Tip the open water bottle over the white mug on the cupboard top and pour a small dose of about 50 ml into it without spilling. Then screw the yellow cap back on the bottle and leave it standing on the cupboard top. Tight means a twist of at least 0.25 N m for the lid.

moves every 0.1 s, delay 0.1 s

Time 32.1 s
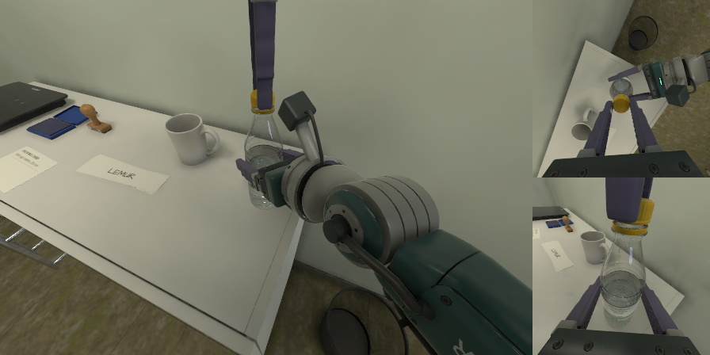C547 R497559317460545580590500544061e540521218 L500530311501600500506500400031e448467290

L499501501500559501500
L499501501500559501500
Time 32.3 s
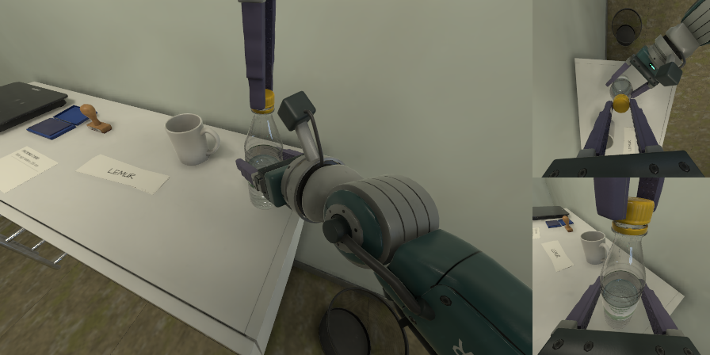C547 R497559317460545580590500544061e540521218 L500531311501600500458500409031e448467290

L500501501500559501500
L500501500500559501500
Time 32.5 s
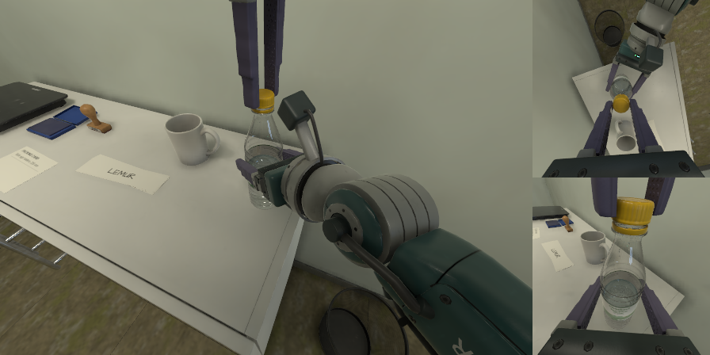C547 R497559317461545580590500544061e540521218 L499531311501600500433501426031e448467290

L500501500500559501500
L499501500500558501500
